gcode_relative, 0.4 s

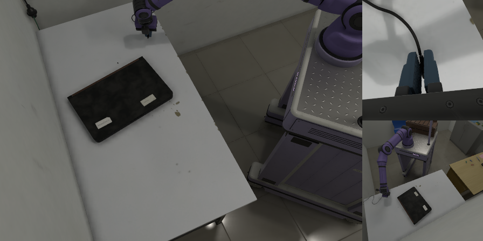R 1053 -9 51, 6 -20 -98, -96 -29 0, 9. Camera 506 913 1138, 18 -43 -88, -93 -37 -1

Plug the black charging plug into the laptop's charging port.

G91 G1 X-28.0 Y34.8 Z0.5 A0.0 B-0.2 C-22.9 S0.0
